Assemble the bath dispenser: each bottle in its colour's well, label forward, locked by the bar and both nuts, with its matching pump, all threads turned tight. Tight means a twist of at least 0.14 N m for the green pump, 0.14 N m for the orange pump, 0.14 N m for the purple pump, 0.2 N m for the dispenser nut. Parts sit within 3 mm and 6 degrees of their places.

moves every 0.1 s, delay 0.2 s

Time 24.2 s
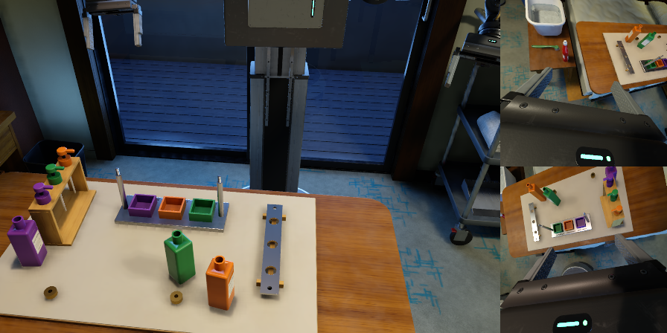C538 R419608505504583445401510508110e380541593 L630620474463564432411497546110e687583573

hold
B505500498
B518500493
B534500486
B546499480
B552499477
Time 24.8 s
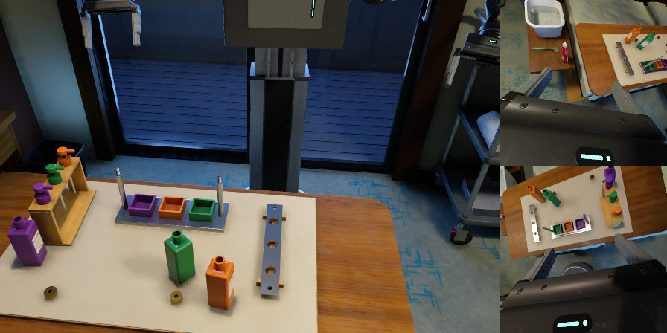C538 R418607503504583444401510509110e380541591 L628619470463563432412498547110e687583569

L498502495 B549499479
L500499502 B540499484
L501497506 B525500490
hold
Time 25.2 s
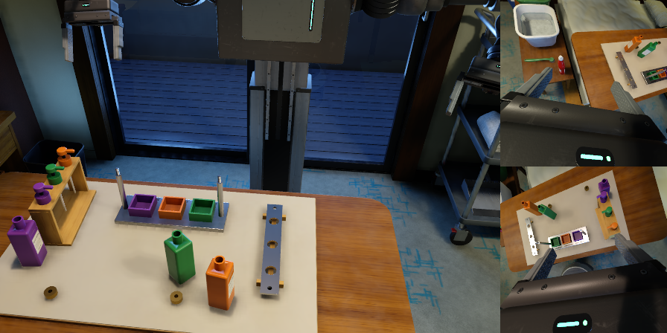C538 R410608486500584445402510515110e379541579 L618621439458564436415497552110e683583539

hold
hold
hold
hold
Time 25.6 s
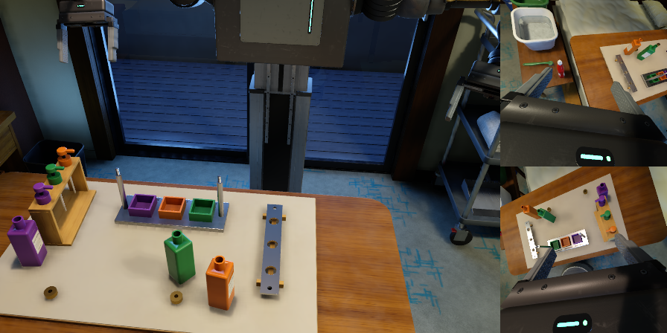C538 R409608485500583444402510516110e378541576 L616620436458564436415497553110e682583530

hold
hold
R498500501499501499500
R495502499498503497500
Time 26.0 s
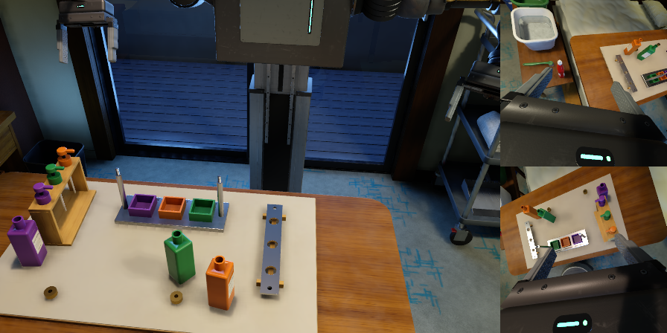C538 R409608485500583445402510516110e378541576 L616620436458564436415497553110e682583530

R492505495498504494500
R489509491497505492500
R487512490497506491500
R486515488497508489500
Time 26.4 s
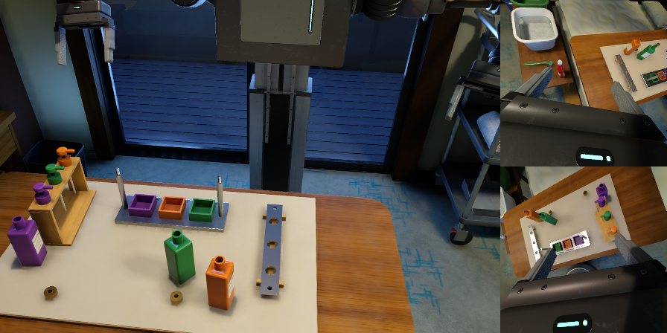C538 R407609484502582443403516520110e376545577 L616620436458564436415497553110e682583530

R487519486497508488500
R489525482497508487500e484546493
R492531479498507486500e484554487
R497536474499506485500e486558479
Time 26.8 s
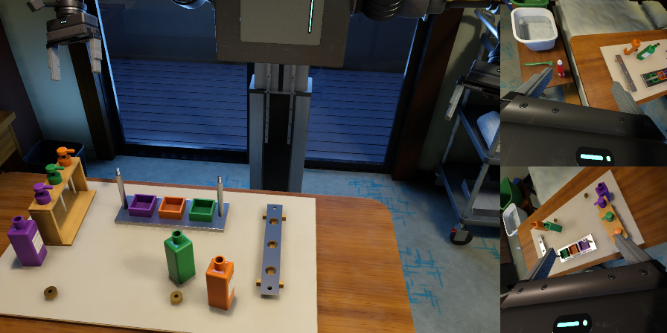C538 R402617477510578439411534529110e369563576 L616620436458564436415497553110e682583530

R505540470500505485500e489557470
R513543466502503486500e493557464
R524546462503501487500e497555453
R533547460505498490500e502551447
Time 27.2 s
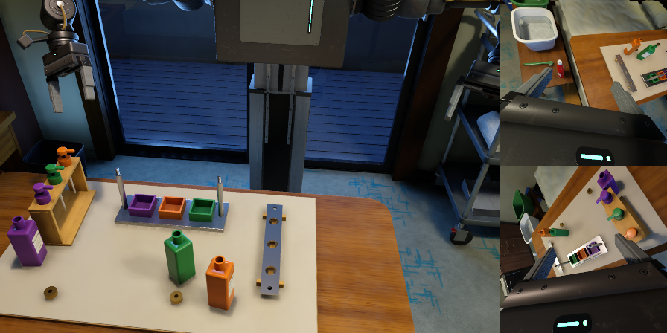C538 R403632466522576438422551535110e364586565 L616620436458564436415497553110e682583530

R542544457505496493500e508543438
R549542457506494495500e513534434
R555539458506492498500e519526430
R557534461506490502500e524517429
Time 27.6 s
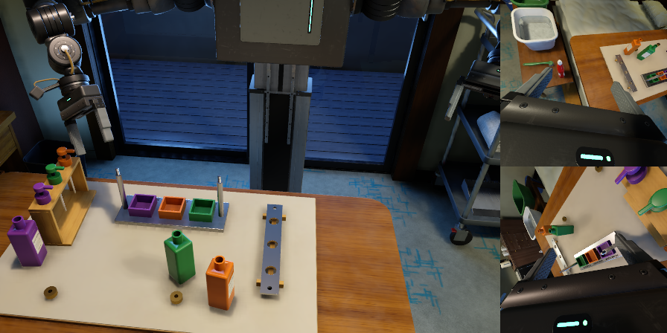C538 R419651450533577445426557536110e368604541 L616620436458564436415497553110e682583530

R558529463506489506500e530507426
R554524466505489509500e534498429
R550520469503489512500e537492434
R545515472502489514500e540487439
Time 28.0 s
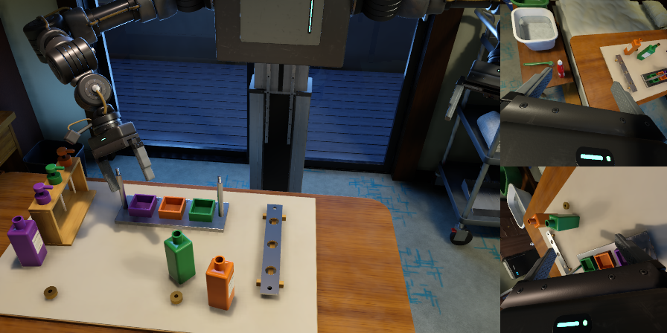C538 R442663435535583457418550529110e380608513 L616620436458564436415497553110e682583530

R537510474501489516500e540479445
R529506476500490517500e540476452
R522502477498491517500e539474459
R517498478497493517500e536474466
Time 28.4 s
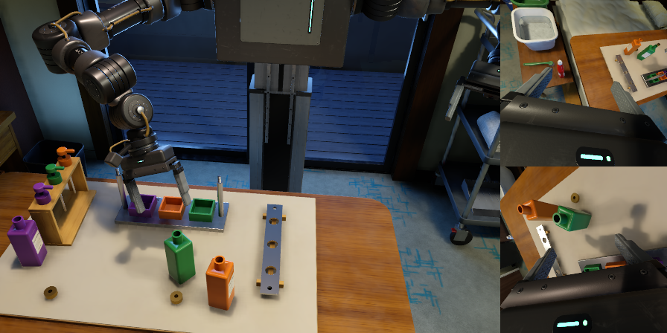C538 R457668425523590463406531516110e396601491 L616620436458564436415497553110e682583530

R512495480497494516500e533476472
R508493482497495514500e532477477
R504494486497496512500e524480483
R502493488497497510500e520484487
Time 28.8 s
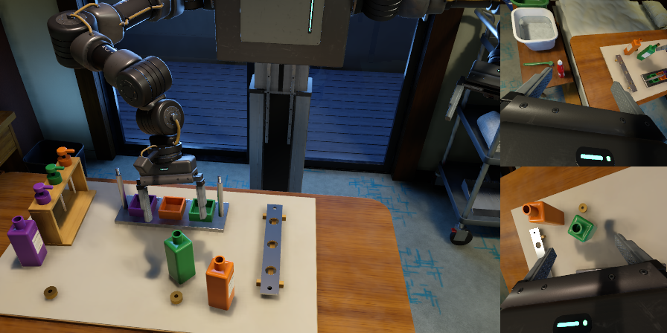C538 R463667417507591460401511506110e410591479 L616620436458564436415497553110e682583530

R501495491498498507500e515489491
R500497495499499504500
R500498498
hold
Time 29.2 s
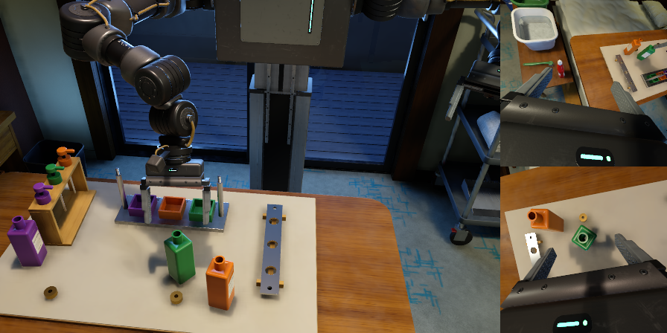C538 R464665413499591458400501503110e416587476 L616620436458564436415497553110e682583530

hold
R500502499500500500460
R500505498500500500460
R500509496500499500460
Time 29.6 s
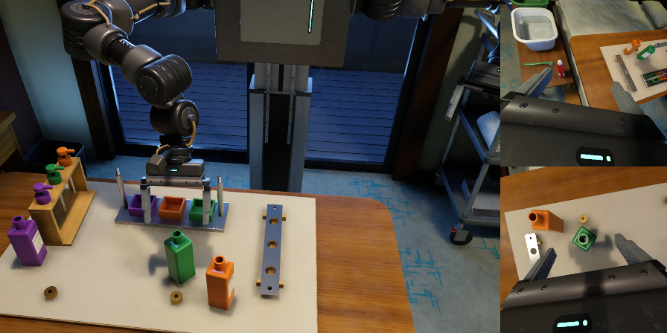C538 R464665413499590457400500503109e416586476 L616620436458564436415497553110e682583530

R500512494500500500460
R499514493500500500462
R499514492
R500511494
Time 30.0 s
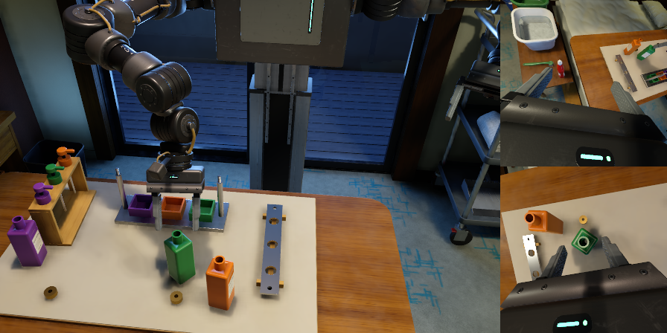C538 R464668411499591457400500502059e417588475 L616620436458564436415497553110e682583530

R500507496
hold
hold
hold
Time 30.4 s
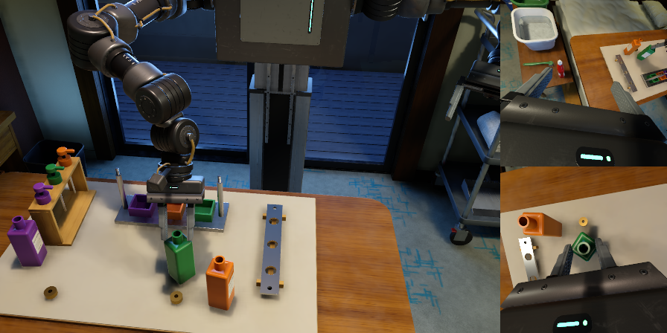C538 R464672408499590457400500502042e419591475 L616620436458564436415497553110e682583530

R500500500500500500473
hold
hold
hold
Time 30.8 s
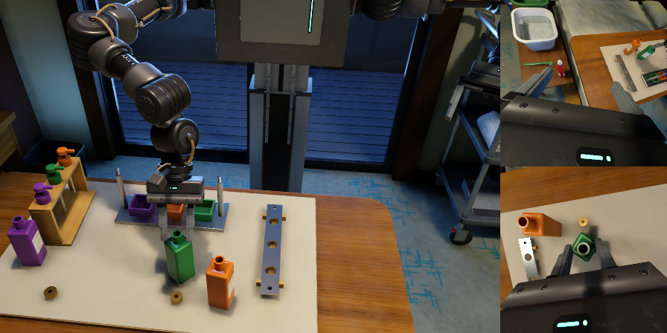C538 R464672408499590457400500502034e419591475 L616620436458564436415497553110e682583530

hold
hold
R500500501500500500493
hold
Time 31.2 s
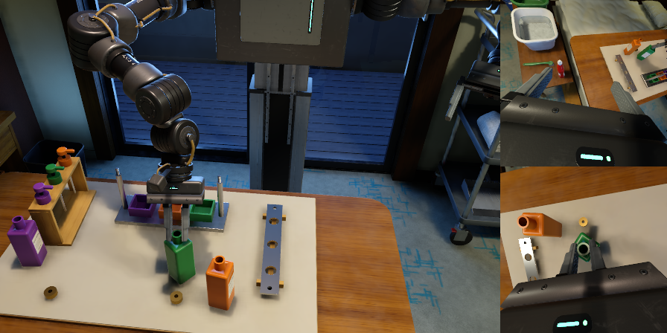C538 R464672408499590457400500502021e419591475 L616620436458564436415497553110e682583530

hold
hold
R500497501500499500500
R500493504500498500500
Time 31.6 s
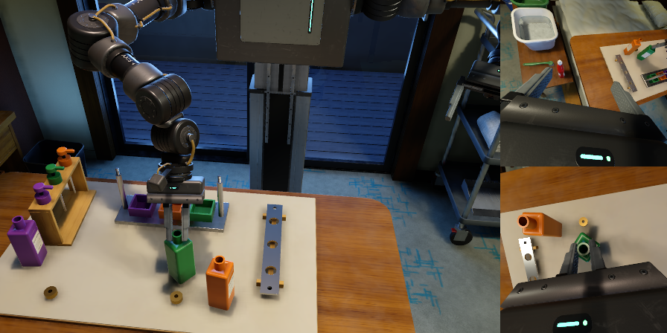C538 R464672409499590457400500502021e419591475 L616620436458564436415497553110e682583530

R502487511500495500500
R505483520500491500500
R507480532500486500500
R508479542500482500500
